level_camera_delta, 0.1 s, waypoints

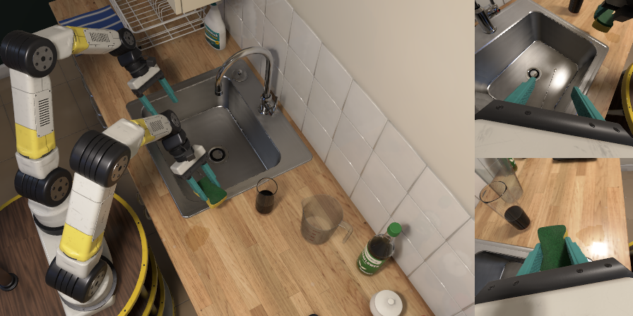R -71 1326 683, 49 77 -42, -65 0 -76, 48. L -233 1302 990, 48 79 -38, -63 1 -78, 80. Camera 2337, 1 86 52, 100 -1 0

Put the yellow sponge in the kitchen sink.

R500500500499499500498 L501500500501499500500
